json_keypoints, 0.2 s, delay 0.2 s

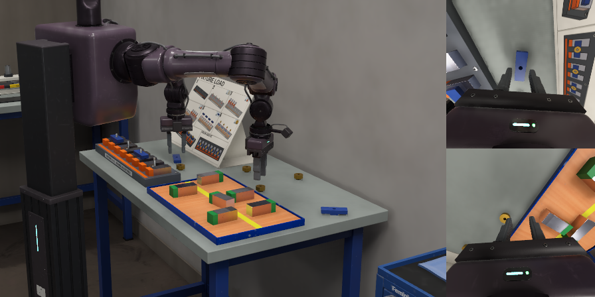R 403 -362 58, 0 1 -100, -94 -35 0, 37. L 473 93 29, 0 0 -100, 79 -61 0, 37. Base. Camera -1169 -1711 744, 69 66 -28, 69 -72 0
{"right": {"points": [403.2, -363.1, 177.7, 429.6, -351.8, 57.8, 376.5, -371.7, 57.7]}, "left": {"points": [473.6, 92.7, 149.1, 495.5, 75.4, 29.0, 450.5, 110.0, 29.2]}, "base": [0.0, 0.0, 0.000]}

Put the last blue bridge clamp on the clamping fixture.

{"right": {"points": [422.4, -479.4, 169.2, 446.8, -464.7, 49.2, 398.2, -493.9, 49.1]}, "left": {"points": [473.6, 92.8, 149.0, 495.5, 75.6, 28.9, 450.5, 110.2, 29.1]}, "base": [0.1, 0.0, 0.000]}
